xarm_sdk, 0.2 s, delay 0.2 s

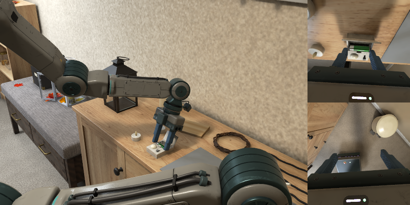R 724 -240 1021, 0 0 -100, 0 -100 0, 110. L 569 428 833, -27 -26 -93, 69 -72 0, 55. Camera 642 -521 1472, -9 89 -45, 99 10 -1
right.set_servo_cartesian([723.6, -239.6, 1020.8, 179.9, 0.1, 0.0])
right.set_gripper_position(850)
left.set_servo_cartesian([569.3, 427.7, 833.2, 179.9, 22.2, 43.9])
left.set_gripper_position(424)

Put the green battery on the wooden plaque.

right.set_servo_cartesian([724.5, -239.1, 1020.3, 179.9, 0.1, 0.0])
left.set_servo_cartesian([569.2, 427.0, 830.7, 180.1, 21.2, 44.0])
left.set_gripper_position(315)
